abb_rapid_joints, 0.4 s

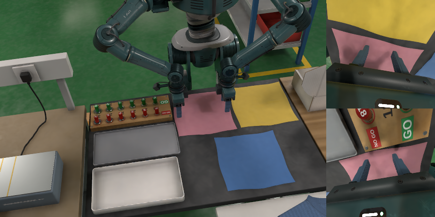R joints 79 47 -119 115 -115 60 -11, 342 -196 35, 0 0 -100, -100 4 0, 60. L joints 88 7 -129 99 -99 53 3, 353 15 33, -1 1 -100, 100 -5 -1, 60. Torso joints 497. Base. Camera 1358 -334 1097, -70 5 -72, 15 99 -7
T_ROB_R: MoveAbsJ [78.6,46.8,-119.4,115.0,-115.5,60.4,-10.7], vmax, fine, tool0;
T_ROB_R: g_MoveTo 60.2;
T_ROB_L: MoveAbsJ [87.9,6.6,-128.5,98.6,-98.9,52.5,3.0], vmax, fine, tool0;
T_ROB_L: g_MoveTo 59.5;
Set_torso [496.7];
Set_base [0.0,0.0,0.0];

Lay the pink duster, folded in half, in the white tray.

T_ROB_R: MoveAbsJ [76.6,45.7,-119.8,112.9,-117.0,58.9,-10.4], vmax, fine, tool0;
T_ROB_L: MoveAbsJ [84.6,7.4,-127.6,96.5,-101.4,53.2,2.1], vmax, fine, tool0;
Set_torso [497.8];
Set_base [-0.1,0.0,0.0];
